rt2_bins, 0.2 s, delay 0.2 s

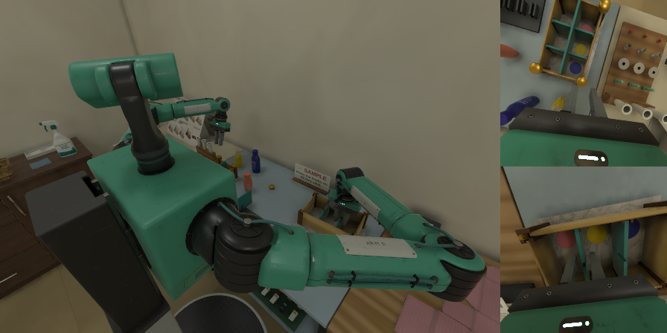R 579 -249 68, 0 -1 -100, -10 100 -1, 24. L 560 469 183, -31 -3 -95, -9 100 0, 24. Base. Camera -91 -458 772, 57 60 -56, 70 -71 -6

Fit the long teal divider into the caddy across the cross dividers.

0 127 129 143 128 128 128 199 128 128 128 128 128 128 200 128 128 128
